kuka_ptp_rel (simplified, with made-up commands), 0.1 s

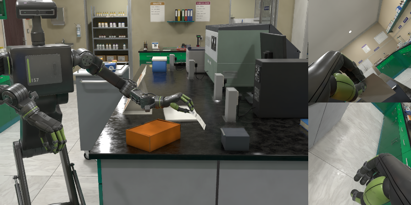R joints 77 29 -75 68 90 -58 -22, 611 -96 165, 0 1 -100, 56 83 1, 17, tips 15 31 124, 21 62 125, 4 63 125, -13 63 121, -27 66 109. L joints -6 53 -1 102 -41 -54 88, 500 577 176, 57 60 -56, -44 -34 -83, 0, tips 15 -42 123, 20 -53 124, 4 -52 124, -12 -48 121, -28 -51 109. Torso joints 443. Base. Camera 1715 -325 600, -84 49 -25, 50 86 -1

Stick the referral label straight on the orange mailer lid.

R: GRIP(17.3)
L: PTP_REL {A1 -5.70, A2 -0.15, A3 3.15, A4 3.84, A5 -1.64, A6 0.92, A7 2.04}
